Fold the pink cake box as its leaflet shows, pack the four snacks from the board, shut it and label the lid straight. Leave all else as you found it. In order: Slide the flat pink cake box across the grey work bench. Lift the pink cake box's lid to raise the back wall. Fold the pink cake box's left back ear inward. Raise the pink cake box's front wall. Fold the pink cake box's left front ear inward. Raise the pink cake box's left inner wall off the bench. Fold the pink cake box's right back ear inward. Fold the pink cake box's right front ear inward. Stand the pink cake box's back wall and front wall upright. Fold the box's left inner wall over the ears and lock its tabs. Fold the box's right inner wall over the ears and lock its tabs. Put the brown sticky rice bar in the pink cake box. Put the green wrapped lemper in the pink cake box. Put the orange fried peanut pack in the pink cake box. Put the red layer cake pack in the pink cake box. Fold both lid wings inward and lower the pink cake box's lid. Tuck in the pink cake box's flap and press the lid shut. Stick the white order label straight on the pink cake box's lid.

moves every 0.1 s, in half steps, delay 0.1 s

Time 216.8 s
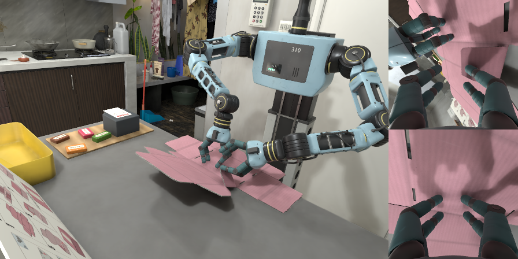C524 R531624461486597479587502450031t519474629i519521628m481527631r481473631e507538534 L538607435420548536507568427040t518529631i519472631m481472631r481528631e654571437

L529480472511500490500
L555468448516500485500
L581462434516500485500
L594466436509498486500t501499500e563458483
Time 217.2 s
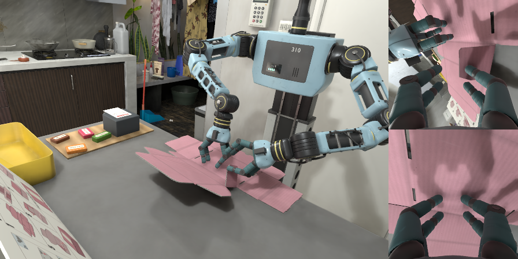C524 R531624461486597479587501450031t519474629i519521628m481527631r481473631e507538534 L544603430423550539512572431041t518529631i519472631m481472631r481528631e657568435

L593474453498496486500
L574490493487490476500
L548508540475484464500
L527520574467478453500
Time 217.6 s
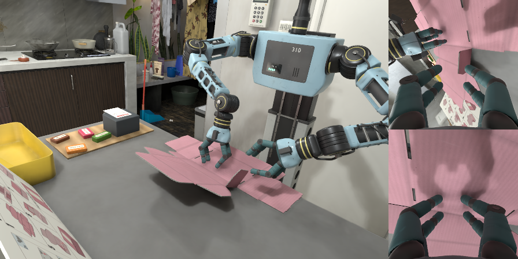C524 R531624461486597479587502450031t519474629i519521628m481527631r481473631e507538534 L559600423427559534522568430040t519528631i519472631m481472631r481528631e668561433

L518524590462476449500
L514524593462474449500
L513526590460472448500
L515526591458472449500
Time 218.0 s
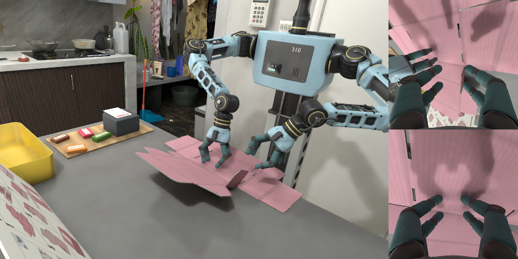C524 R531624461486597479587502450031t519474629i519521628m481527631r481473631e507538534 L563605438446583510549541423040t519528631i519472631m481472631r481528631e670555431

L518528594456470453500
L530532600452474471500
L546538605449478496500
L561540606448486522500
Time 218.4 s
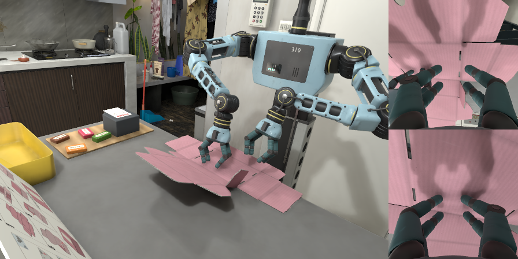C524 R531624461486597479587501450031t519474629i519521628m481527631r481473631e507538534 L567610454467592478568507427040t519528631i519472631m481472631r481528631e655561431

L568540605448492540500
L567538602449498547500
L564540599452500550500
L553550580456500548500e499562559
